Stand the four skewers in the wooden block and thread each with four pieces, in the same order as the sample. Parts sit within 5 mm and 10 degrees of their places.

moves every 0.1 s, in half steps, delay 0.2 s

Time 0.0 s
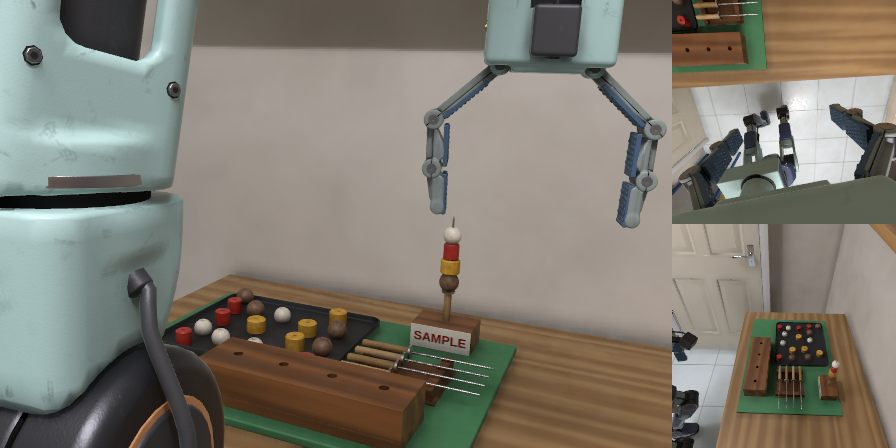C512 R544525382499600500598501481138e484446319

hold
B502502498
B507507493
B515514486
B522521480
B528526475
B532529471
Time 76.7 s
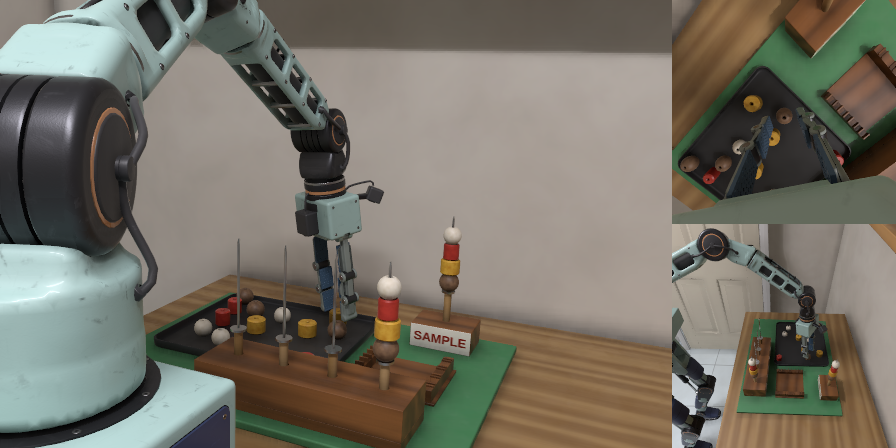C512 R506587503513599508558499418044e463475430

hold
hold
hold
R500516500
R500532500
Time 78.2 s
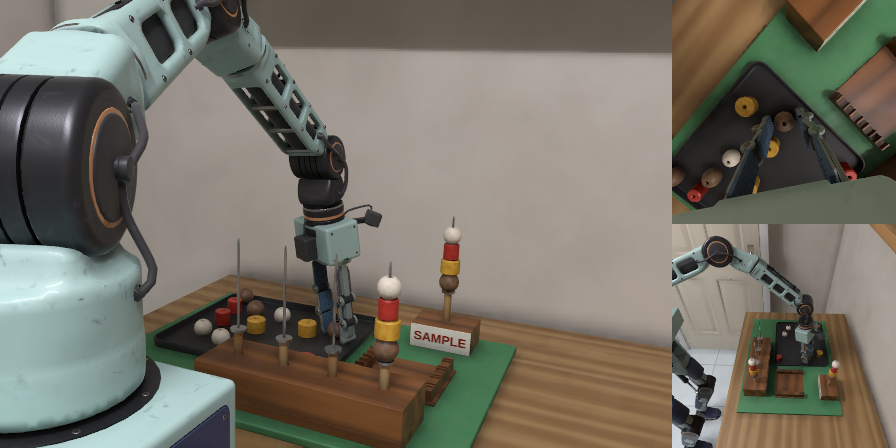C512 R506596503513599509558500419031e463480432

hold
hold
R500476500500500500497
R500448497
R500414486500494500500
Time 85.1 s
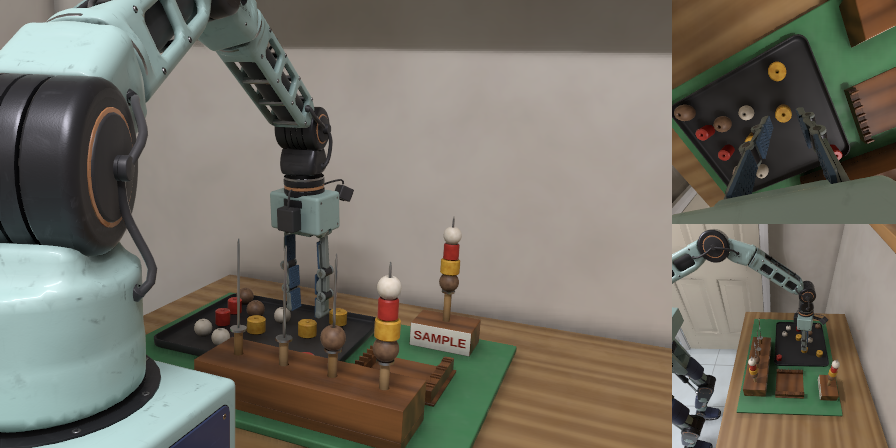C512 R494588505504600506582500443044e464475429

hold
hold
hold
R500516500
R501532501
R501536501
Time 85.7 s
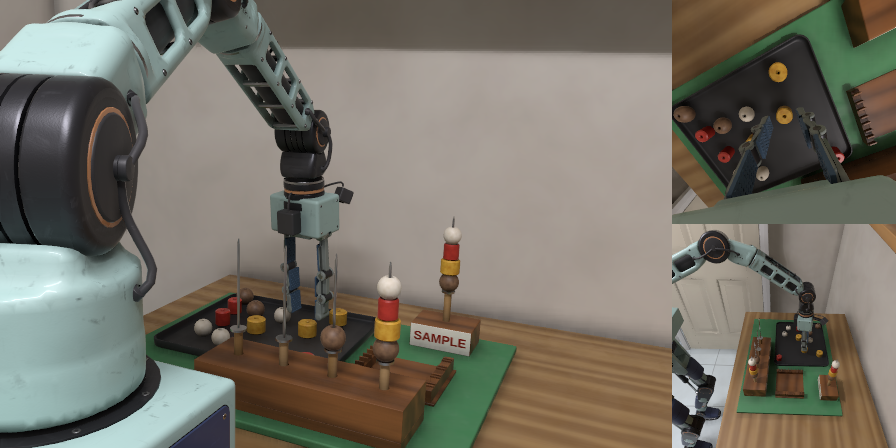C512 R494590505504600506582500443044e464475430

R500532500
R500522500501500501500
R500512500
Re493504501
hold
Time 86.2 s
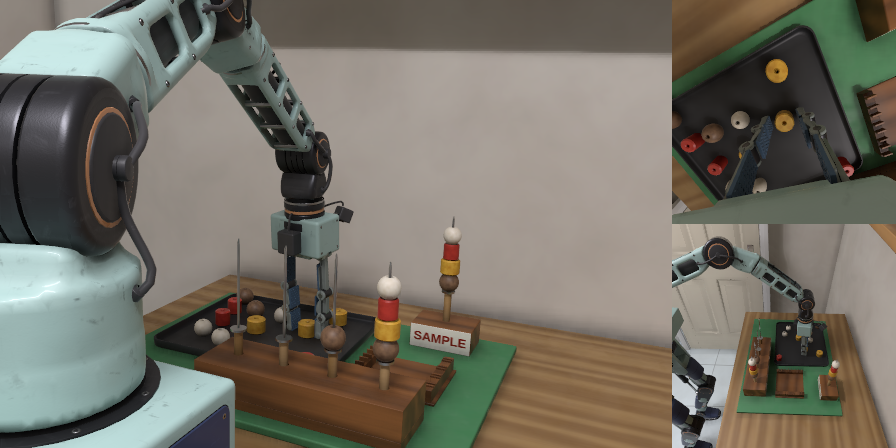C512 R494596505504600506582501443044e465480431

hold
R500500500500500500483
hold
hold
hold
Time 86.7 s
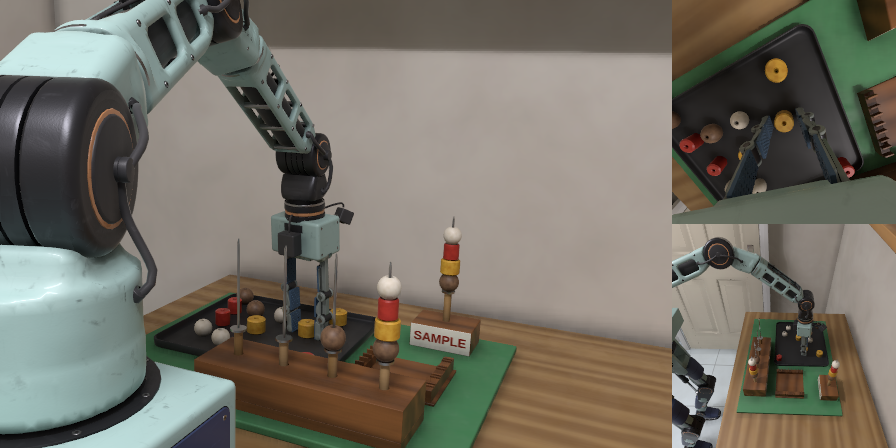C512 R494596505504600506582501443034e464480432

hold
hold
R500474500500500500497
R500446497
R504416479
R509398455
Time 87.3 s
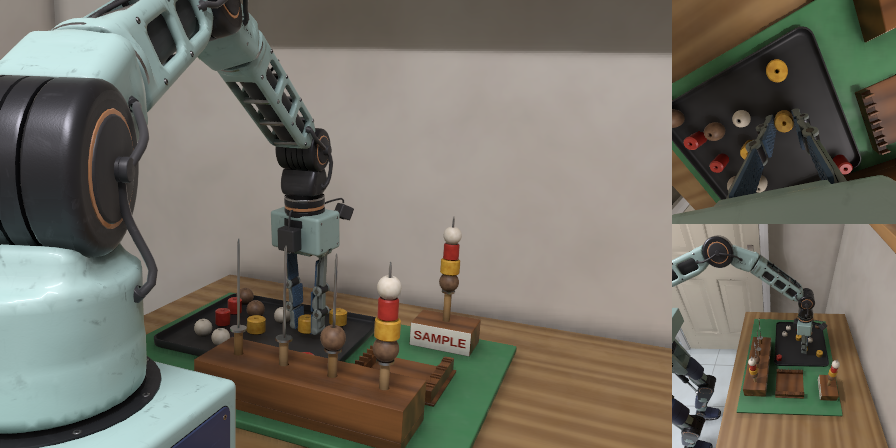C512 R494591505504600507582501443029e464476430

R512396429
R514406411
R517414400
R521418393
R521424387
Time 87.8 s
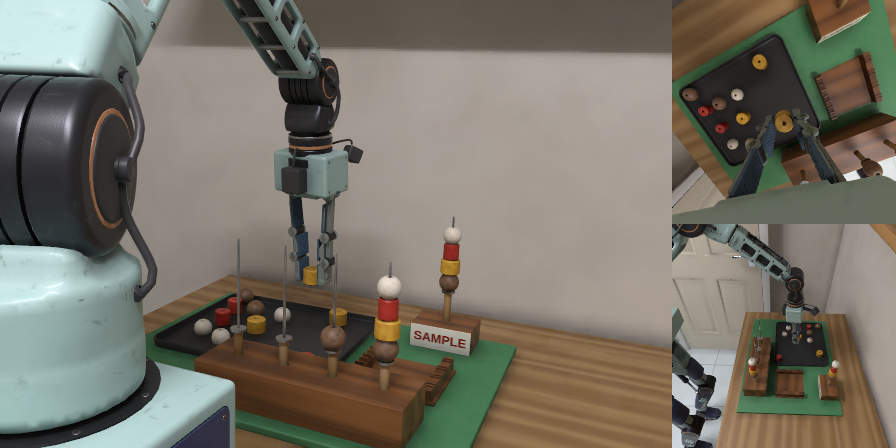C512 R498562483504600508582501443029e462449412

R518428387
R518430387
R520434388
R518450404
R514468425
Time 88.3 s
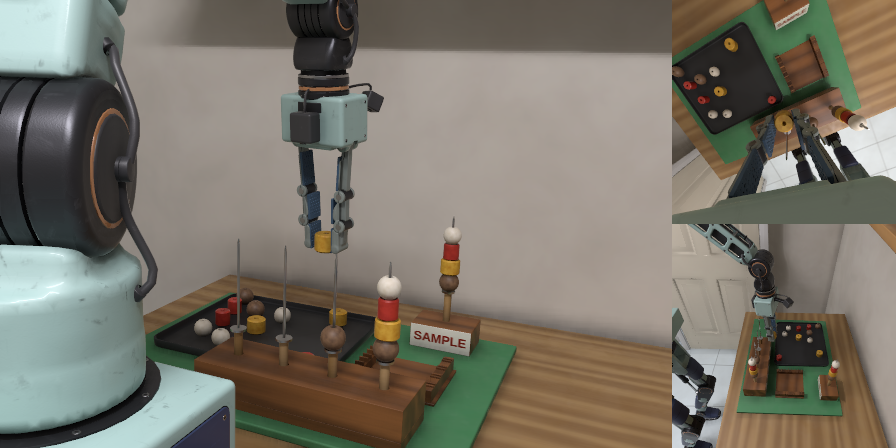C512 R502543452504600508582502443029e462429384

R510486448
R507498468
R506506483
R501508493
R500506497
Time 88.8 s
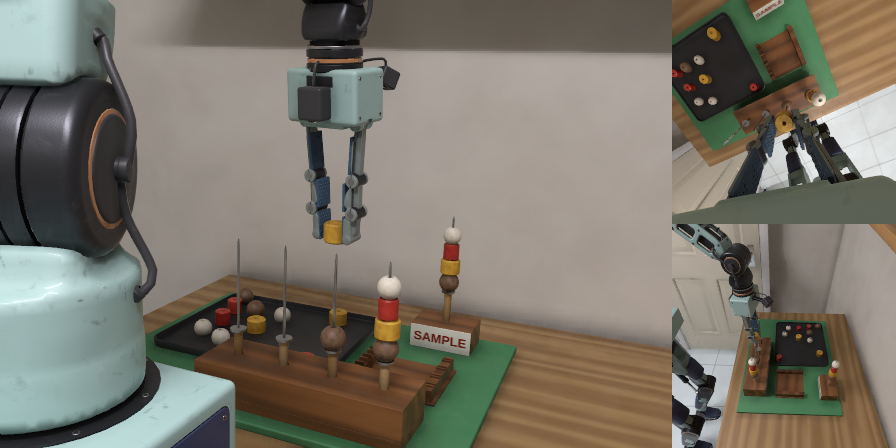C512 R504541442504600507582501443029e462425373

hold
R500500500499500499500
hold
hold
hold
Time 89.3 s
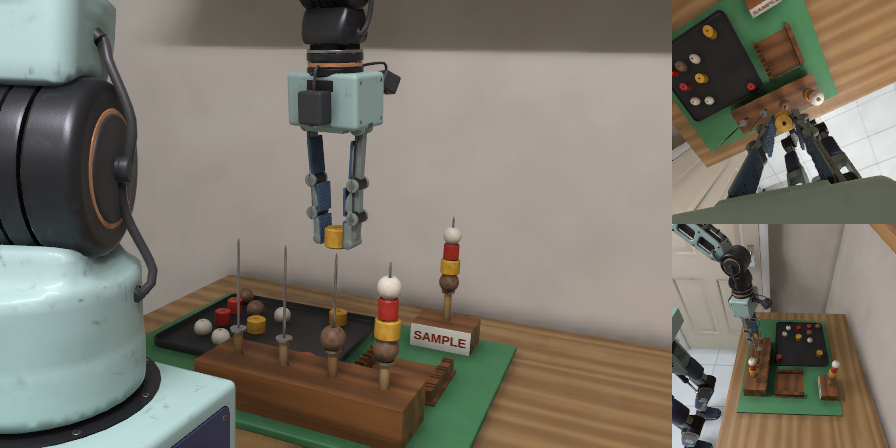C512 R504542442504600506582500443029e462425374

R500504500
R500510500
R500514500
R500518500
R500534500
R500552500
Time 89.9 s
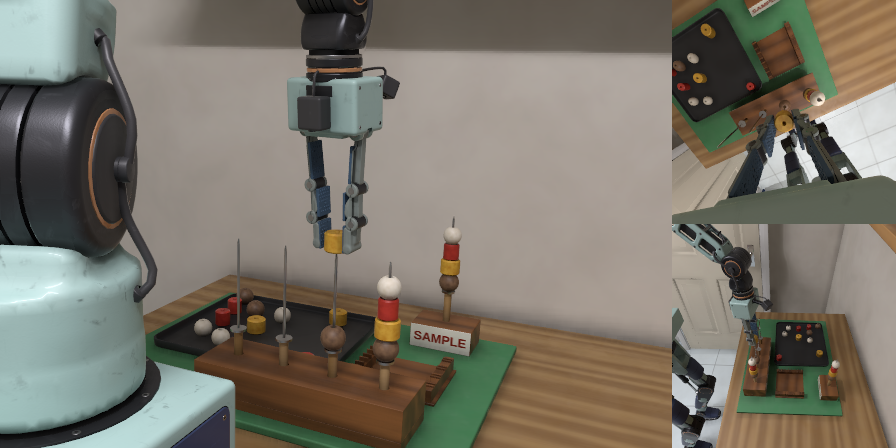C512 R504544442504600506582500443029e462426376

R500568500
R500576500
R501572499e504522550
R500558500
R499536499
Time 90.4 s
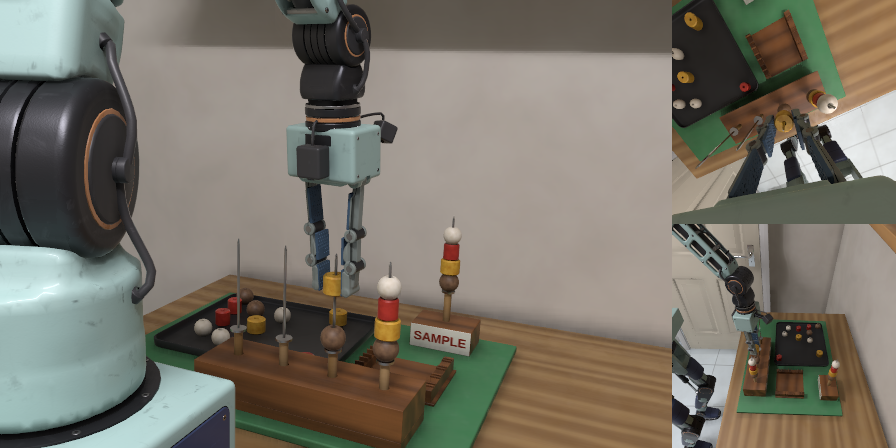C512 R504561441504600506582500443029e464431387

R501514499500500500513
R500502500
hold
hold
hold
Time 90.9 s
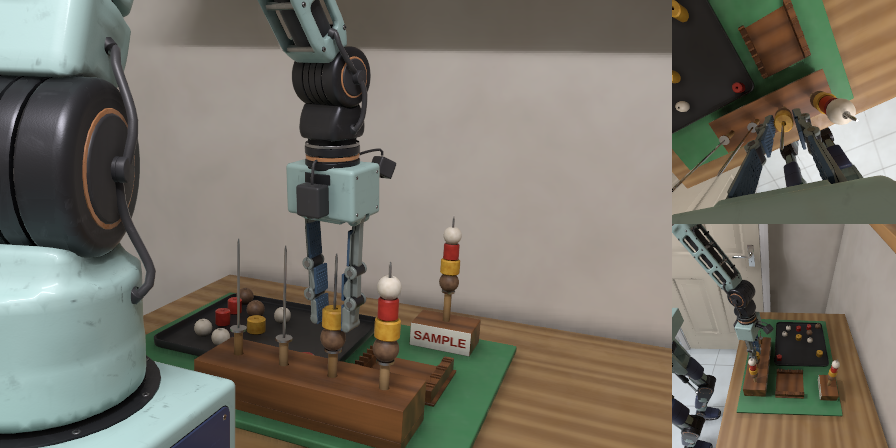C512 R504567441504600506582500443042e465433391

hold
R500474500
R500442500
R499406499
R500382500
R497380506
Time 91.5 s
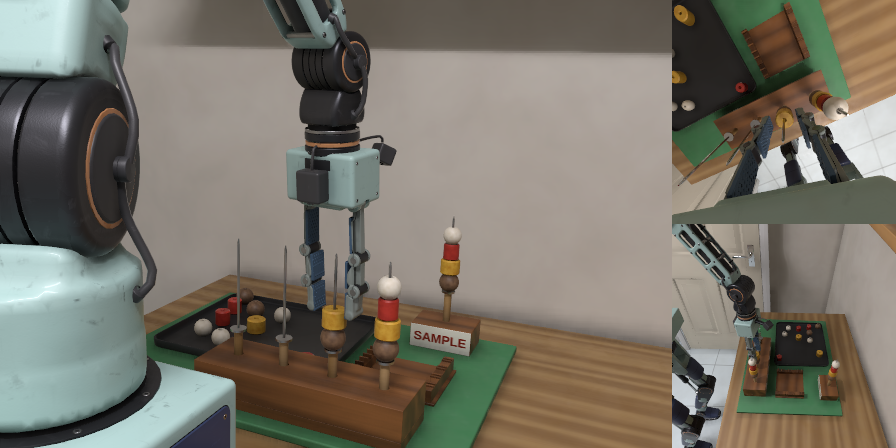C512 R504558441504600506582500443042e463428382

R490400515
R470448546
R451496576
R440536596
R435560600
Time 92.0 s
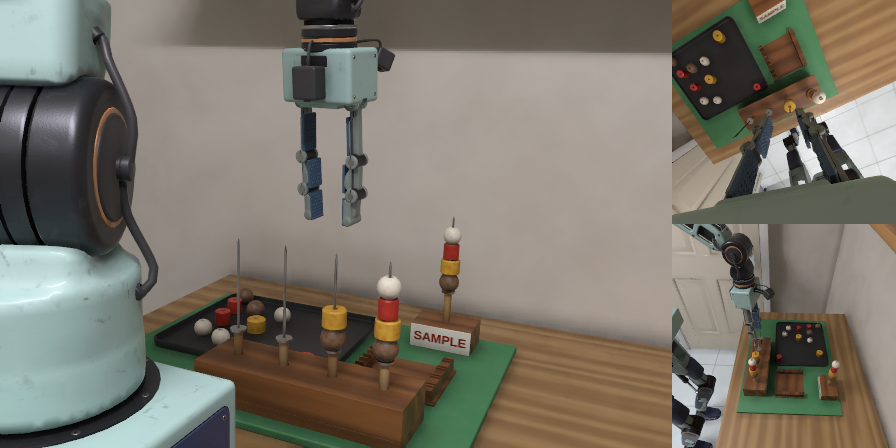C512 R500535448504600506582500443042e460426377

R435574600
R437578598503500500494
R435580597
R437580595
R438580597
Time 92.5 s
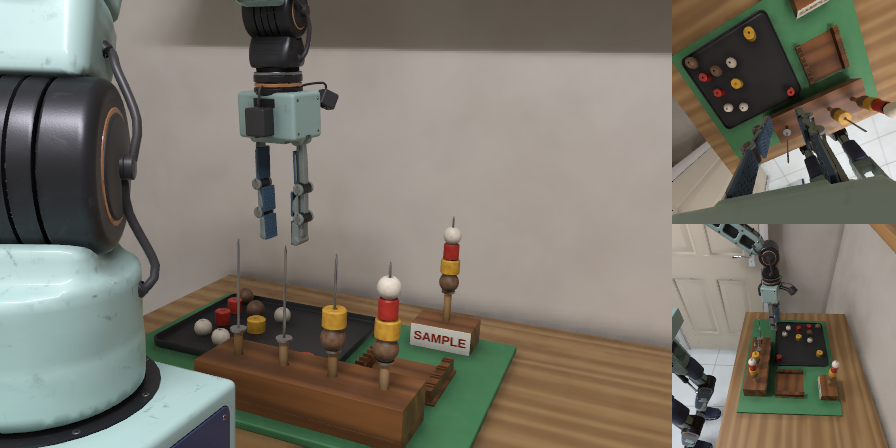C512 R483552475504600504582499443036e454440403

R437580595e469584577
R437582595
R440580593
R451572579
R461558560
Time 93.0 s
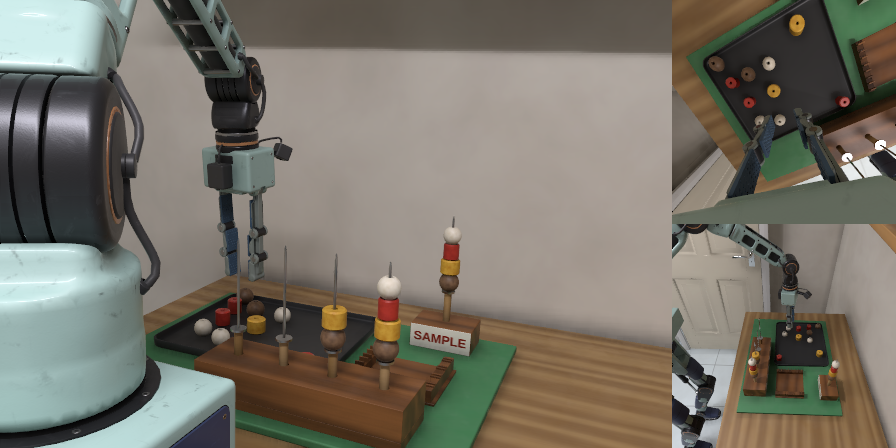C512 R466574501505600504582499443036e447466424

R473542541
R484528527
R494518514
R497512506
R499506504501500501500
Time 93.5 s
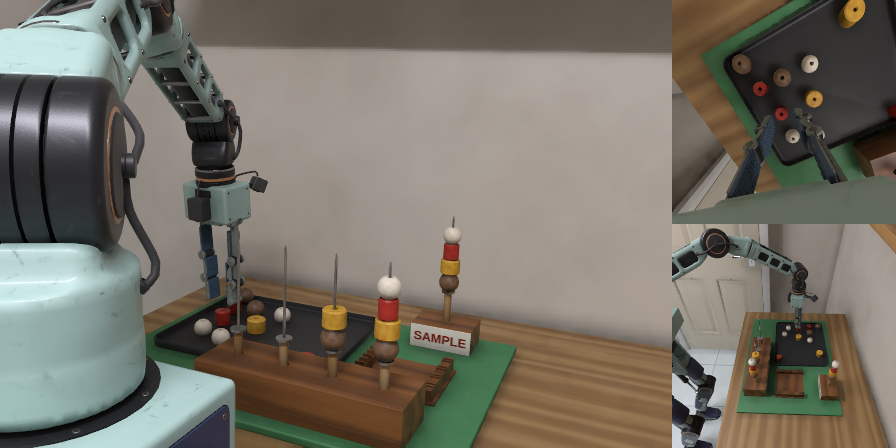C512 R458587514505600505582499443036e446480431

hold
hold
hold
hold
R501516499
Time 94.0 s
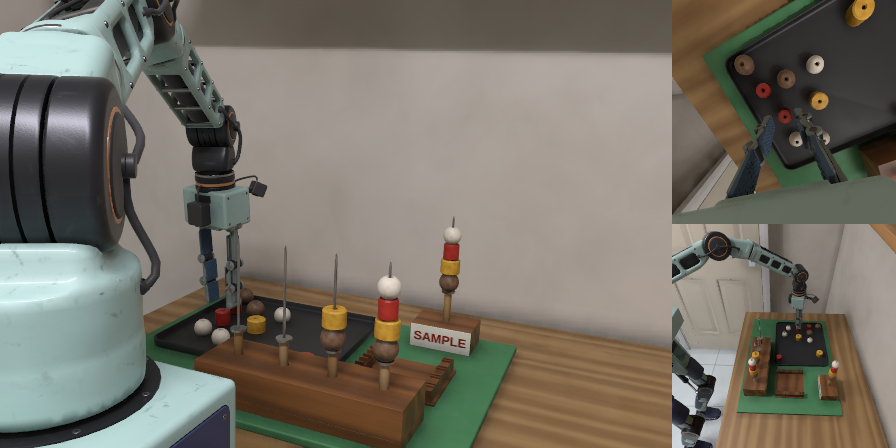C512 R457588515504600506582500443036e446481431

R501530499
R501536499
R501532501
R501522501
R500512500
